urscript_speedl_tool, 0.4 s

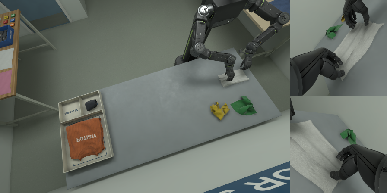R 702 1141 606, 0 100 0, 43 0 -90, 44, tips 12 11 104, 18 67 105, 3 68 105, -10 68 102, -23 70 92. L 853 1142 705, 0 100 -3, 1 3 100, 15, tips 12 -25 104, 19 -53 105, 3 -53 105, -11 -53 102, -23 -54 92. Base. Camera 1187, -6 93 35, 100 7 0

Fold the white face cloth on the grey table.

speedl(in_tool([0.004, 0.007, 0.012, 0.00, 0.00, 0.00]), a=5) # right
rq_move(116) # right
set_thumb([0.000, 0.000, 0.000]) # right
set_index([0.000, 0.000, 0.000]) # right
set_middle([0.000, 0.000, 0.000]) # right
set_ring([0.000, 0.000, 0.000]) # right
set_little([0.000, 0.000, 0.000]) # right
speedl(in_tool([0.000, 0.006, 0.009, -0.03, 0.00, 0.13]), a=5) # left
rq_move(209) # left
set_thumb([0.000, 0.000, 0.000]) # left
set_index([-0.003, 0.002, 0.000]) # left
set_middle([0.000, 0.000, 0.000]) # left
set_ring([0.000, 0.000, 0.000]) # left
set_little([0.000, 0.000, 0.000]) # left
set_base([0.000, 0.000, 0.000])
